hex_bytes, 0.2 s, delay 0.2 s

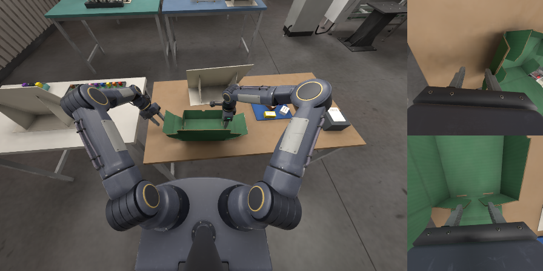R 132 682 491, 0 100 0, -1 0 100, 60. L -263 695 491, 47 85 -22, 88 -45 14, 47. Base. Head 0 60. Camera 775, 0 87 50, 100 0 0

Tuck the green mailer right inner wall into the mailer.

80080080080080080074A7D299F84780080080073C800800800800800
